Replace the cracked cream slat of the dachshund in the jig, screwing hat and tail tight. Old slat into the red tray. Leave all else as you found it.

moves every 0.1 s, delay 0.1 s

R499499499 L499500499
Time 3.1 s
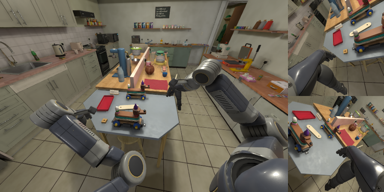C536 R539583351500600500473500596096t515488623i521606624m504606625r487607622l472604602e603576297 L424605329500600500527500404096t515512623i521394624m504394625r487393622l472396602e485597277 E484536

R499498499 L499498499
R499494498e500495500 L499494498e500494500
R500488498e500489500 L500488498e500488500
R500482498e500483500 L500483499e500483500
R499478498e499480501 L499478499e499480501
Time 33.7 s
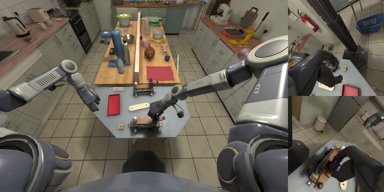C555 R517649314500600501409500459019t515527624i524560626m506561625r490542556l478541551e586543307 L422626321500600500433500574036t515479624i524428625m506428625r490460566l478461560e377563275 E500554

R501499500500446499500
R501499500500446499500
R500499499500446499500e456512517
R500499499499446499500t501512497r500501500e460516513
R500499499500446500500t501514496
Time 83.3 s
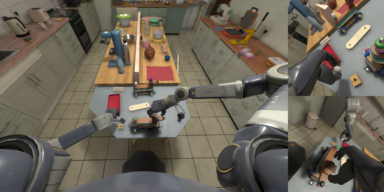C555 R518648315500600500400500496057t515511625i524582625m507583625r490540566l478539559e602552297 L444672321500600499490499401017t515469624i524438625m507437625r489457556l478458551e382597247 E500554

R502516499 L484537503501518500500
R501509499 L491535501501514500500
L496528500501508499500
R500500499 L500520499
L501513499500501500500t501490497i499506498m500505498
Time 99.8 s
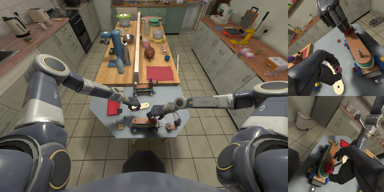C555 R517662314490600501401490507049t515514625i524579626m507579626r490540566l478539559e605568292 L480675339500600499401500486019t516471624i524437625m506438625r490458556l478459551e418560313 E500554

R500514499 L499543502501506500500r500498500l500499500e501551494
R500507499 L499534501501504500500e501541492
L499525500e501531492
R500500499 L499516499e501521494
L500509499500500500500e501513496
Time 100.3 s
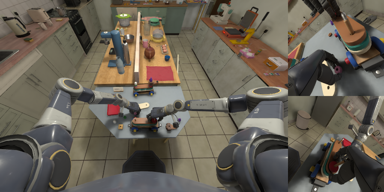C555 R517666314490600501401490507049t515514625i524579626m507579626r490540566l478539559e605571291 L480692340500600500400500493019t516471624i524437625m506438625r490457556l478458551e418580309 E500554

L500504499
hold
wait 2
Rt500505500i499494500m500494500 Lt500493498i499503499m500503499
R499500499500499500500 Lt500499500i500500501m500501500
Rt500505500i500493500m500494500 Lt500502500i500498500m500499500
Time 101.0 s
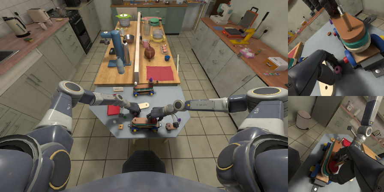C555 R517666315491600501401490507044t515516625i524576626m507576626r490540566l478539559e605571292 L480693340500600500400500493020t516472624i524436625m506438625r490456556l478458551e418581309 E500554

R500500499500500500500t500501500i500493500m500494500 Lt500503500i500497500m500497500
Ri500493500m500494500 Lt500504500i500496500m500496500
Ri500493500m500494500 L500500499t500508500i500492500m500490500r500501502l500501501
Ri500493499m500494499 Lt499518500i500483500m500483500r500502506l501502505
Rm500494499 L500499499t499523499i500478499m500482500r500501504l500501503
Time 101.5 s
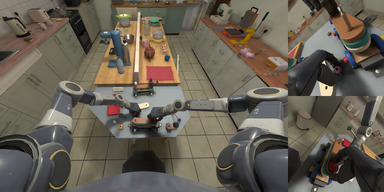C555 R517665315490600501401490507035t515518625i524567626m507568626r490540566l478539559e605571291 L480693340500600500400500493032t516477624i524430625m506430625r490457557l478458552e418581309 E500554

Rt501506499i500496499m500498499 L500494499t499521499i499480499m500486500r500503504l501502505
R501500499t501511499i499495499m499497499r500500498l501500499 L500488499500499500500t500506500i500492500m500491500r500501504l501501504
R501499499t501515497i499494498m499496498r500500497l501500497 L500478499500495500500t500497500i500502500m500498500r500501504e489484500
Ri499493498m499495498 L501470499500490500500t500494501i500506501m500501500r500500502
R500499499i499492498m500494498r500500497 L500464500501486500500t500496500r500500502l500500502
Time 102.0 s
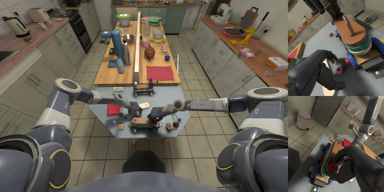C555 R517666314490600500401490507031t515520624i524565626m506567625r490540564l479540557e605571291 L480686340500600500401500488067t515494624i524412625m506413625r490460564l479461558e414574309 E500554

R500498499t501508499i499494499m500496499r500500497l500500498 L500462499500483500500l500500501
Rl500500498 L500461499500482500500
R500497499i499494498r500500497l500501498 L501462498500482500500
R500493499l501501498 L502464497500482500500
R500488499 L503467495500482500500
